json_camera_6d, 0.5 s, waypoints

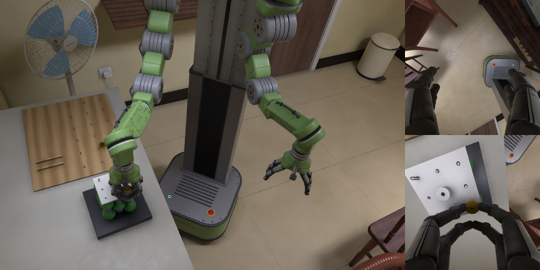R -249 191 1174, -8 67 74, 98 -9 19, 18, tips 18 -17 146, 18 17 146, -18 5 142, -18 -5 142. L 301 162 1249, -8 67 74, -93 -32 19, 126, tips 18 74 147, 18 -74 147, -18 -74 147, -18 74 147. Base. Camera 1993, 8 -67 -74
{"right": {"position": [-0.249, 0.191, 1.174], "rotation": [-0.189, -0.739, 0.647, 0.979, -0.087, 0.186], "gripper": 0.018, "thumb": [0.018, -0.017, 0.146], "index": [0.018, 0.017, 0.146], "middle": [-0.018, 0.005, 0.142], "ring": [-0.018, -0.005, 0.142]}, "left": {"position": [0.301, 0.162, 1.249], "rotation": [-0.367, 0.670, -0.645, -0.926, -0.324, 0.191], "gripper": 0.126, "thumb": [0.018, 0.074, 0.147], "index": [0.018, -0.074, 0.147], "middle": [-0.018, -0.074, 0.147], "ring": [-0.018, 0.074, 0.147]}, "base": [0.000, 0.000, 0.000]}

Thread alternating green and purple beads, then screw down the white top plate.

{"right": {"position": [-0.260, 0.189, 1.173], "rotation": [0.385, -0.663, 0.641, 0.919, 0.336, -0.204], "gripper": 0.003, "thumb": [0.018, 0.004, 0.136], "index": [0.018, -0.014, 0.131], "middle": [-0.018, -0.013, 0.132], "ring": [-0.018, 0.012, 0.132]}, "left": {"position": [0.301, 0.161, 1.249], "rotation": [-0.367, 0.670, -0.645, -0.927, -0.323, 0.192], "gripper": 0.126, "thumb": [0.018, 0.074, 0.147], "index": [0.018, -0.074, 0.147], "middle": [-0.018, -0.074, 0.147], "ring": [-0.018, 0.074, 0.147]}, "base": [0.000, 0.000, 0.000]}
